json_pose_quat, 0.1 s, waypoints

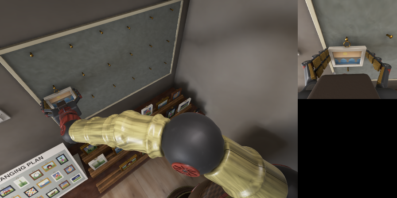R 868 337 487, 97 -2 -26, -2 -100 1, 119. Base. Camera 257 293 1037, 49 -39 -78, -62 -79 1
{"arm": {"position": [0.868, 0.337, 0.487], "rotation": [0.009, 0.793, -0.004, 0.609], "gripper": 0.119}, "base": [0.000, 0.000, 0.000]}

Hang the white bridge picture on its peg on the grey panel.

{"arm": {"position": [0.883, 0.338, 0.496], "rotation": [0.008, 0.794, -0.002, 0.608], "gripper": 0.108}, "base": [0.000, -0.001, 0.001]}
